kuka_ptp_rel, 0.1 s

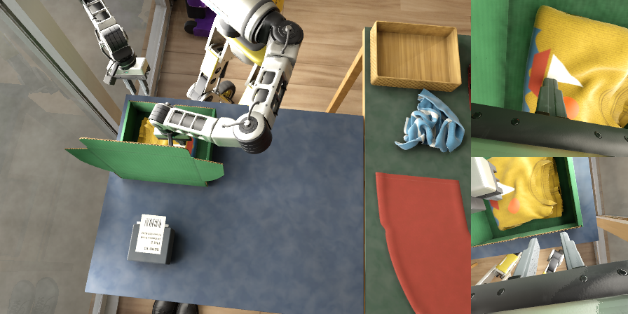R joints 91 36 -87 113 90 -76 39, 408 -51 156, 11 27 -96, 63 -77 -14, 35. L joints 96 30 -113 101 -85 77 -72, 413 136 47, -9 11 -99, 63 -76 -14, 0. Torso joints 379. Base. Camera 576 561 1220, -20 -21 -96, -71 71 0

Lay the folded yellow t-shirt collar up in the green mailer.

R: PTP_REL {A1 -0.08, A2 -0.02, A3 -0.07, A4 0.04, A5 -0.13, A6 0.07, A7 0.06}
L: PTP_REL {A1 -0.29, A2 -0.03, A3 -0.16, A4 -0.01, A5 -0.30, A6 -0.28, A7 0.10}
SET_torso({t1 1.0})
